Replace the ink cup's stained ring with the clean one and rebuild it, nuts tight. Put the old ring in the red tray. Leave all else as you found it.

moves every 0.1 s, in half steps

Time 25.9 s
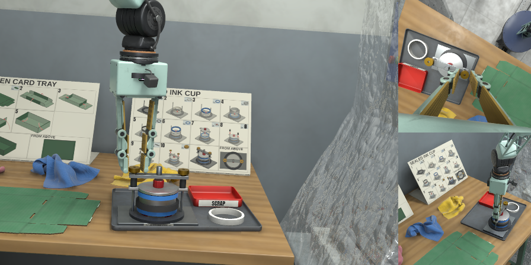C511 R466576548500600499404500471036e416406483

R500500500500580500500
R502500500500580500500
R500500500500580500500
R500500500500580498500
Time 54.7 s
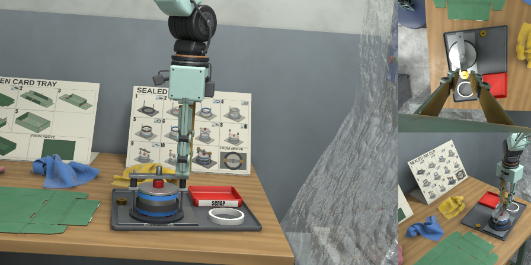C511 R495577553500600500517500599036e432418485

R500498500500580500500
R500500502500580500500
R500500500500580500500
R500500500500580500500
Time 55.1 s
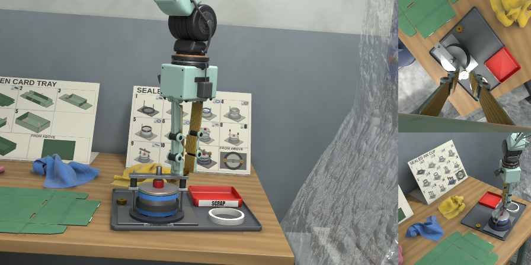C511 R495576553500600500571500570036e432419485

R500500500502580500500
R500500500502580500500
R500500498500580500500
R500500500500566500484
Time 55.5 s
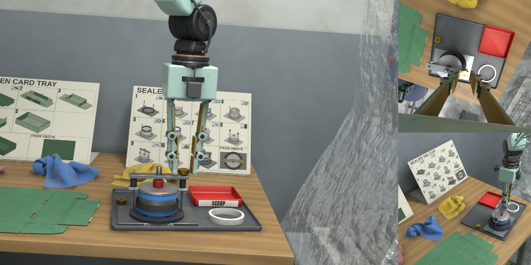C511 R495576553500600500599500517036e432418485

R500500502500534500500
R500500500500494500500
R500500500500454500500
R500500500500426500500
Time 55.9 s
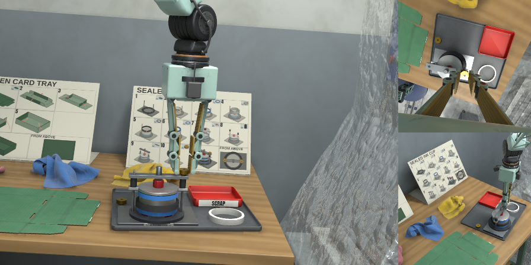C511 R495576553500600500595500531026e432418485

R500500500500418500500
R500500500500420500492
R500500500500420500500
R500500500500420500500
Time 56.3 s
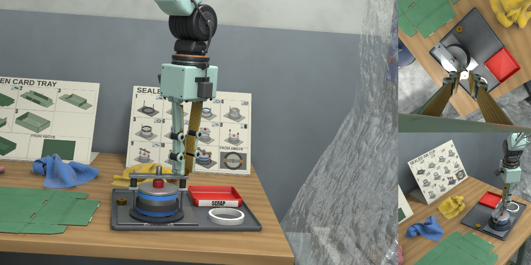C511 R495576553500600500559500581026e433418484

R500500500500420500500
R500500500498420500500
R500500500498420498500
R500500500500420500500
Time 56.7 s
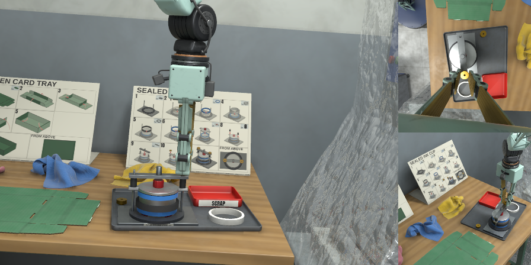C511 R495576553501600500501500600026e432418485

R500500500500420500500
R502500500500420500500
R500500500500420498500
R500500500500420500500
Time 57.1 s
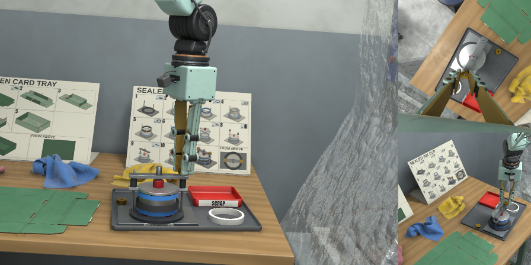C511 R495576553500600500443500582025e432418484

R500500502500418500500
R500500500500420500500
R500500500500420498500
R500500500500420498500
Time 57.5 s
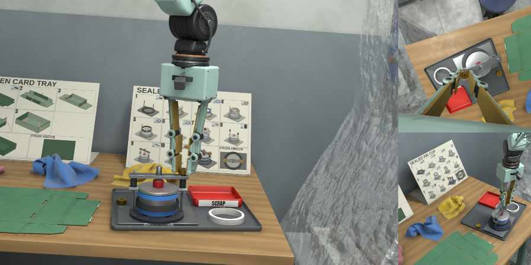C511 R495576553500600500405500533025e433418484

R500500502500420500500
R500500502498420500500
R500500502500420498500
R500500500500420498500
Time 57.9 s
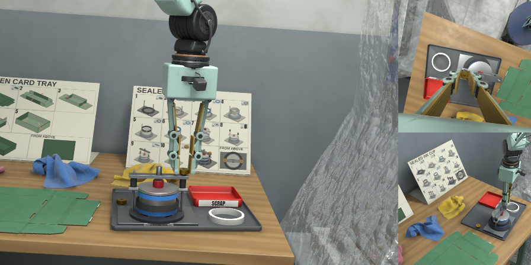C511 R495576553500600500402500479025e433419485

R500500500500420500500
R500500502500420500500
R500500500500420500500
R500500500500420500500
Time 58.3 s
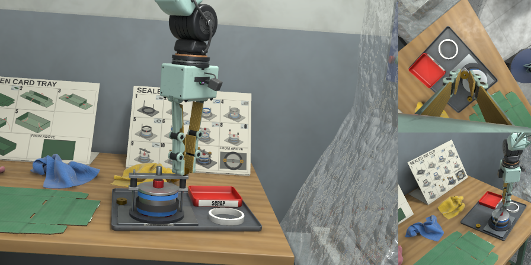C511 R496576553500600500438500421025e433419485

R500500500500420500500
R500500500500420500500
R500500502500420500500
R500500500500420500500
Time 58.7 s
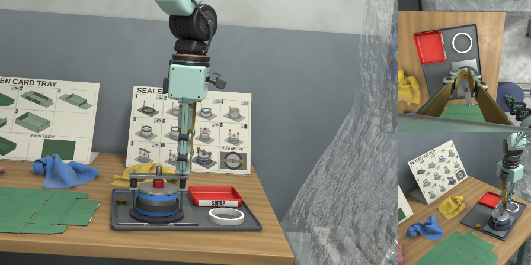C511 R496576553500600500488500401025e433419485

R500500500500420500500
R500500500500420500500
R500500500500422500510
R500500500500446500500
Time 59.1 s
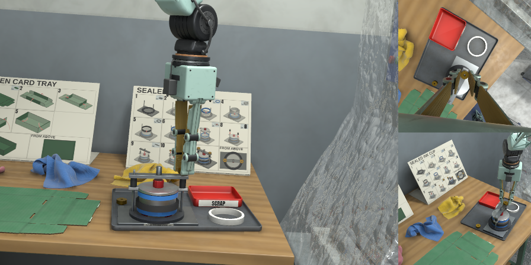C511 R496576553500600500552500415026e433418485

R500500500500478500500
R500500500500494500500
hold
hold
hold
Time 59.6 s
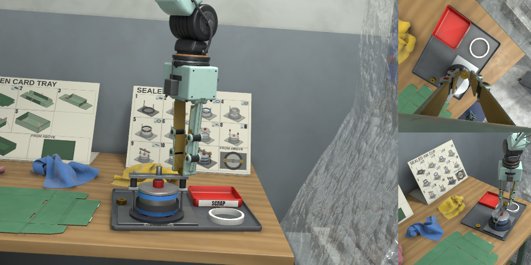C511 R496576553500600500557500418036e433419485

hold
R500500500500536500500
R500500500500570500500
R498500500500580500500
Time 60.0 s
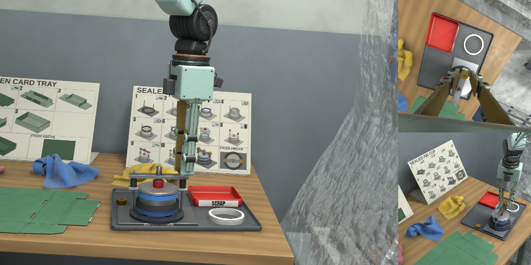C511 R496576553500600500526500403036e433419485

R498500500500580500500
R500500500500580500500
R502500500500580500500
R500500500500580500500
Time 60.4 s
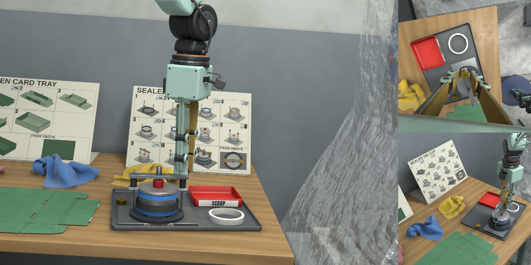C511 R496576553500600500465500406036e433418485

R500500500500580500500
R500500500500580500500
R500500500500580500500
R500500500500580500500
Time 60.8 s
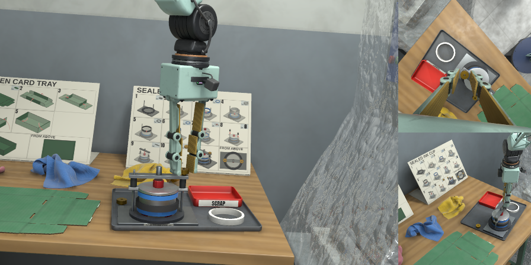C511 R495576553500600500421500438036e432418485

R500500500500580500500
R500500500500580500500
R500500500500580500500
R500500502500580500500
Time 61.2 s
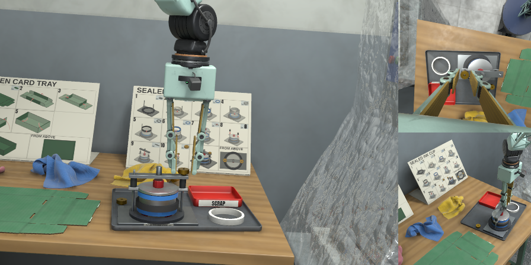C511 R496576553500600500400500503036e432418485

R500500500500580500500
R500500500500580500500
R500500500500580500500
R500500500500580500500
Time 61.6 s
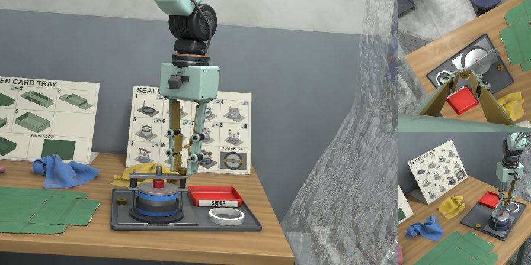C511 R495576553500600500416500555036e432418485

R500500500500580500500
R500500500502580500500
R500502500502580500500
R500500500500578500500
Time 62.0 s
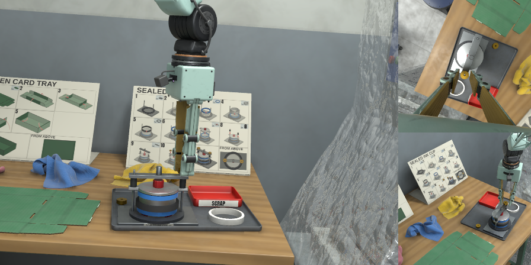C511 R495576553500600500464500593036e432418485

R500500500500578500500
R500500500500580500500
R500500500500580500500
R500500500500580500500
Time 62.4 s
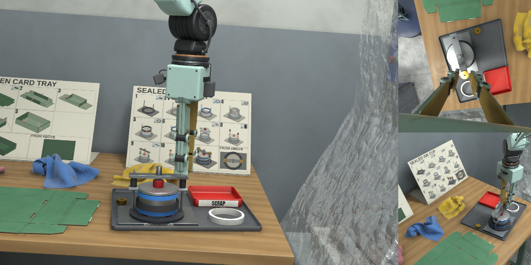C511 R495576553500600500532500595036e432418485

R500500500500580500500
R500500500500580500500
R500500500502580500500
R500500500502580500500
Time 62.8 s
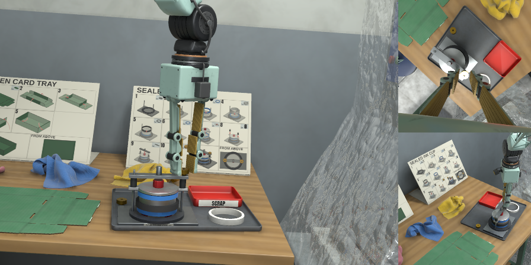C511 R495576553500600500581500558036e432418485

R500500500500580500500
R500500502500580500500
R500500500500564500484
R500500498500534500500
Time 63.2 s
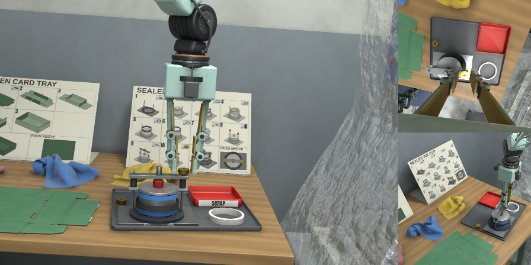C511 R496576553500600500600500509034e432418485

R500502500500496500500
R500500500500454500500
R500500500500426500500
R500500500500418500500
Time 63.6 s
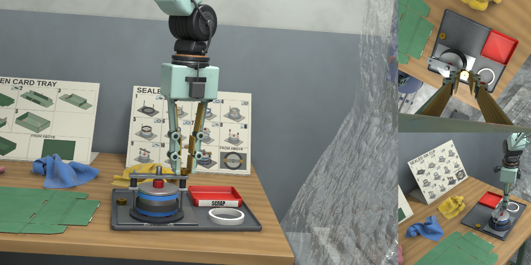C511 R495576553500600500589500545026e432418485

R500500500500418500492
R500500500500420500500
R500500500500420500500
R500500500500420500500
